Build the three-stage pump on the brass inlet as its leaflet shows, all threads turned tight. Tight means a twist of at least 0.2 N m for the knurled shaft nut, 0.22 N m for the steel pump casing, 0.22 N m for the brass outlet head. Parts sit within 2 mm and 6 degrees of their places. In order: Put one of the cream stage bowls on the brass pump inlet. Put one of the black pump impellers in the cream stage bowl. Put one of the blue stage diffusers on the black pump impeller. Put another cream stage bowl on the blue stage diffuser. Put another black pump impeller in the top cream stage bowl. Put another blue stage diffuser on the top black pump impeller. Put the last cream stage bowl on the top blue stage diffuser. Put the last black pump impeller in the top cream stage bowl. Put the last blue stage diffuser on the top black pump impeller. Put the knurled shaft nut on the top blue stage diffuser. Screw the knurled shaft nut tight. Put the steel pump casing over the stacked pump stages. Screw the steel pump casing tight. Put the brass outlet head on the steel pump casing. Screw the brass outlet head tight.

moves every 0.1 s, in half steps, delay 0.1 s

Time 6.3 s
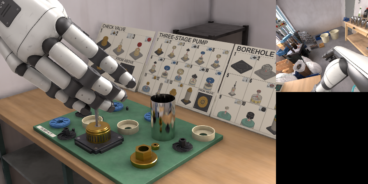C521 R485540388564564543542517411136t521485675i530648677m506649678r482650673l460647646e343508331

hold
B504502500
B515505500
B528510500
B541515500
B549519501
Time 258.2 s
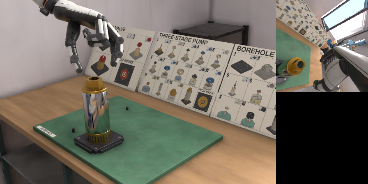C521 R468571492521590461595490529080t521515677i534617678m509617678r486557593l470556584e399498404

R504494467478446500500
R506496472485458501500
R505496481489470500500
R502498490496486500500
hold
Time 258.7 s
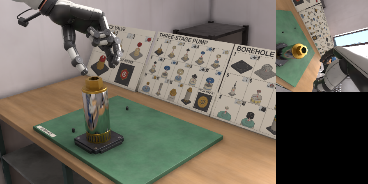C521 R470569485541581458571500570080t521515677i534617678m509617678r486557593l470556584e394498387

hold
R501498498
hold
hold
hold
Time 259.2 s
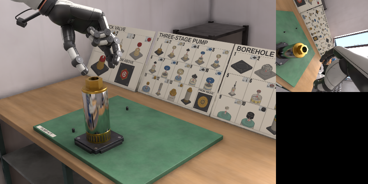C521 R470569484540582459571500570080t521515677i534617678m509617678r486557593l470556584e394498387

hold
hold
hold
hold
hold
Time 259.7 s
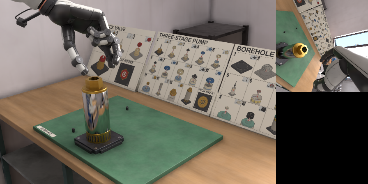C521 R470569484540582459571500570080t521515677i534617678m509617678r486557593l470556584e394498387

done
